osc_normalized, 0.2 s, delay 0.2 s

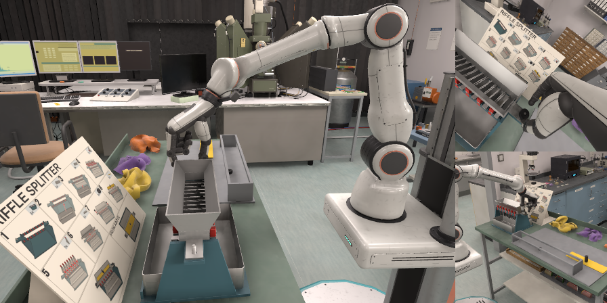R 641 -13 172, -2 7 -100, 97 22 0, 23, tips 18 34 177, 21 95 178, 9 62 105, -14 57 94, -30 55 84. Base. Camera 561 786 509, -4 -94 -35, -100 4 1

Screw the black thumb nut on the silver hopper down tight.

[0.000, 0.054, -0.006, 0.000, 0.000, 0.000, 0.73, 0.011, 0.011, -0.006, 0.000, 0.000, 0.000, 0.000, 0.000, 0.000, 0.000, 0.000, 0.000, 0.000, 0.000, 0.000, 0.000, 0.000, 0.000]
